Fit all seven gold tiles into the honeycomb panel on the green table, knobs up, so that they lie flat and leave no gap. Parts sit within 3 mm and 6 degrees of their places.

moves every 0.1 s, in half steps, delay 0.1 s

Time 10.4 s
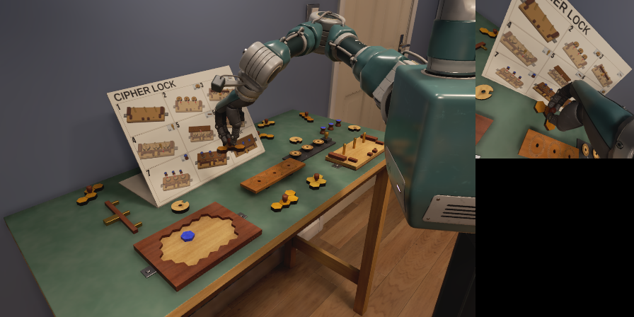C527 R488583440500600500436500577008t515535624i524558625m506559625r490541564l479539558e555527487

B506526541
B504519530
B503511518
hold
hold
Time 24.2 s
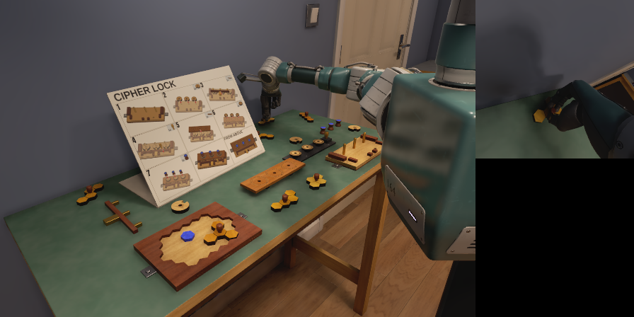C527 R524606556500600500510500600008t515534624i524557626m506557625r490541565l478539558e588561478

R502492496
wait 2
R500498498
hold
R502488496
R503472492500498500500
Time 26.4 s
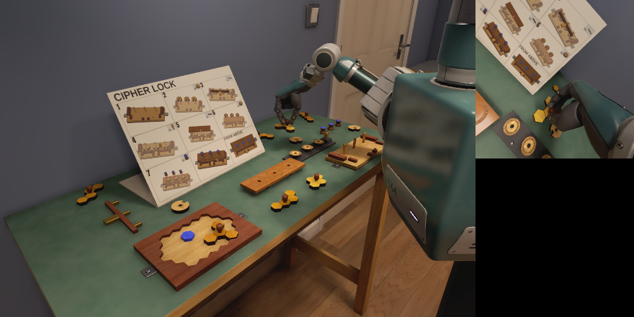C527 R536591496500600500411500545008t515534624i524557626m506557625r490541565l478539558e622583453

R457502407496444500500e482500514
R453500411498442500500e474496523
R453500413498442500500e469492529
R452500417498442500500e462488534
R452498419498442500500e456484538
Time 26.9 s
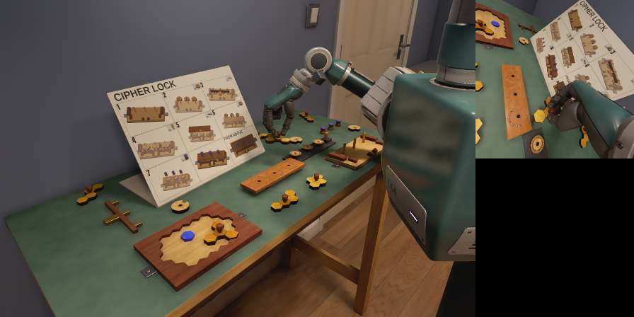C527 R525591472501600499400501493008t515534624i524557626m506557625r490541565l478539558e618583457

R450498419498440500500e449476543
R450500421498440500500e443472545
R452500423498440500500e437470544
R450498423498442502500
R450498423498442502500
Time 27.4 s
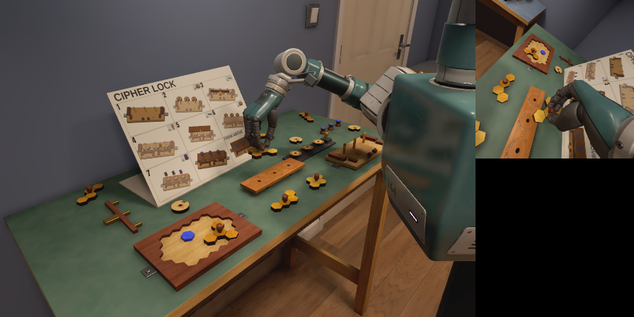C527 R512591451502600500419502441008t515534624i524557626m506557625r490541565l478539558e603576469

R451500425498440500500
R451500425500440500500
R451500427500442500500
R451500427500442500500
R451500427498440502500
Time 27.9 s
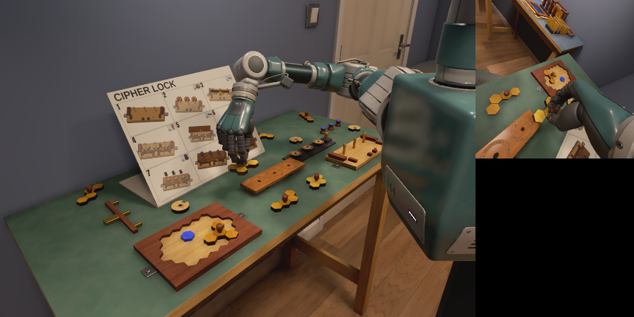C527 R497591431503600501463502407008t515534624i524557626m506557625r490541565l478539558e578556480

R451498425498440502500
R451498427500440500500
R451498427500440502500
R451500427500440502500
R451500427500440502500
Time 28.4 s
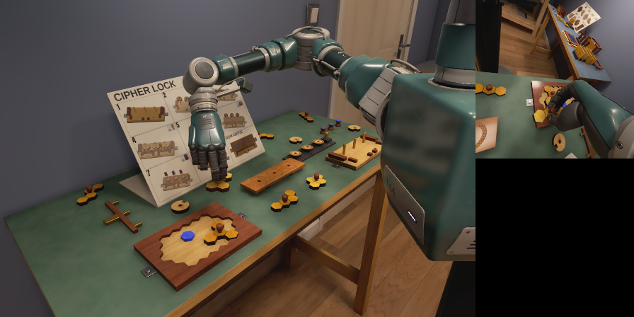C527 R483591411503600502519501402008t515534624i524557626m506557625r490541565l478539558e543534474

R451500427500440502500
R451502427500442502500
R453508427502442502500e397494407
R457518433502446502500e411500409
R465528444500454500500e430512421
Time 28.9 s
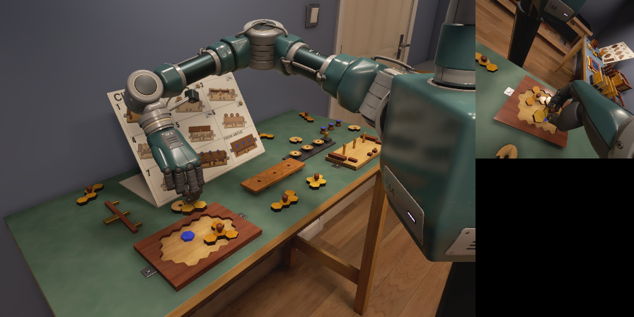C527 R469593391501600503569501427008t515534624i524557626m506557625r490541565l478539558e512529454

R478532464500470500500
R490528481502484502500
R497518494
R500510498
R502504498500500500500
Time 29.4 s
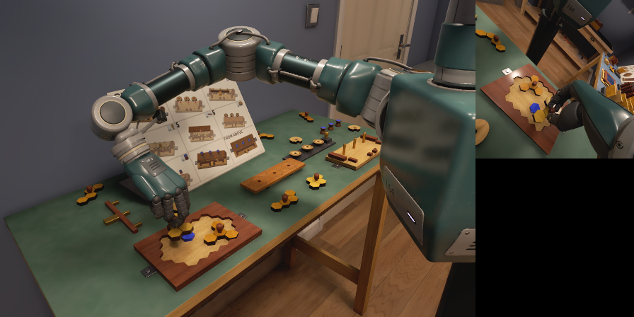C527 R463600382500600504585502447008t515534624i524557626m506557625r490541565l478539558e501532441

hold
hold
hold
R502510498500500498500
R504520498500500496500
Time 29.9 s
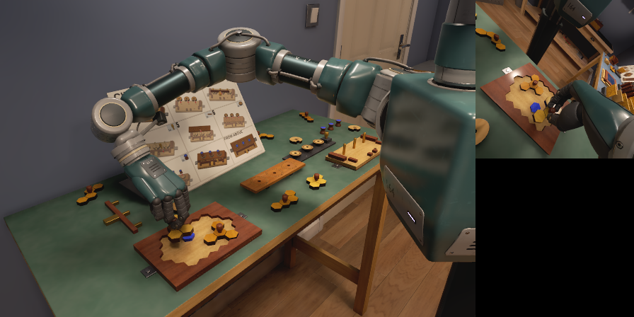C527 R463600382500600503585502447008t515534624i524557626m506557625r490541565l478539558e500532441

R504526498
R502524498
R502516498
hold
R502500498
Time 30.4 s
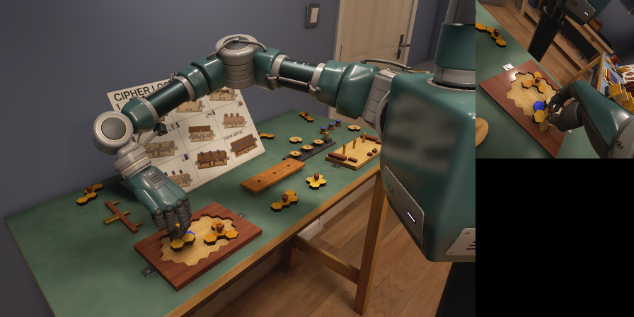C527 R463606382502600504585500447008t515534624i524557626m506557625r490541565l478539558e499536440

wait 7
R502500498
R502504498
R502506498
R502508498
R502510498e498500496
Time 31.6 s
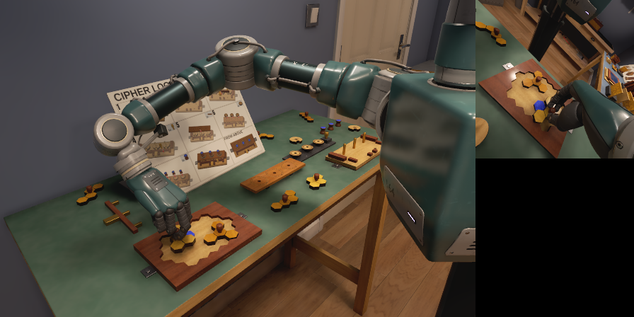C527 R463607382502600504585500447008t515534624i524557626m506557625r490541565l478539558e499536440

R502508500
R502504500
R502502498
hold
hold
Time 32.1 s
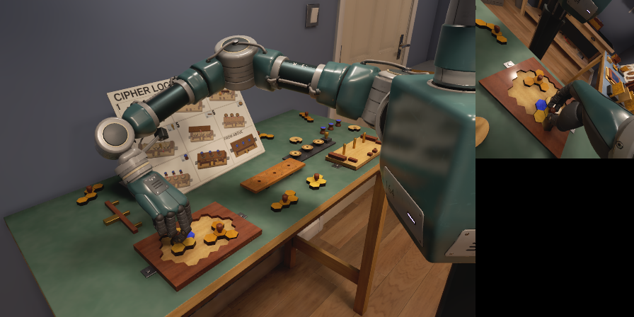C527 R463609382502600504585500447008t514534624i524557626m506557625r490541565l478539558e499537440

Rt501502500i500499500r500500499
Rt500501500
Rt500499500i500501500m500501500r500500501
Rt500498500i500501500m500502500r500500501
Rt500498500i500502500m500503500
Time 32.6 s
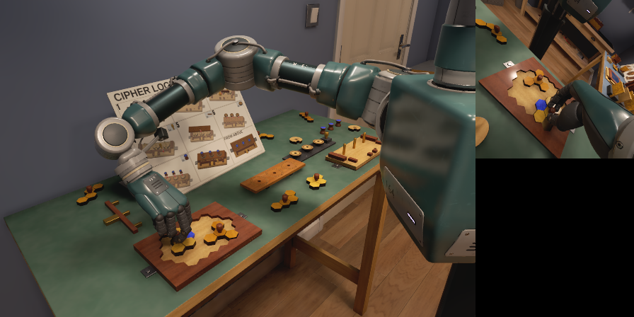C527 R463609382502600504585500447009t514533625i524558626m506557625r490541565l478539558e499537440

Rt500497500i500503500m500503500
Rt500494500i500508500m500507500
Rt500493500i500509500m500508501l500500501
Rt501495500r500500501
Rm500504500
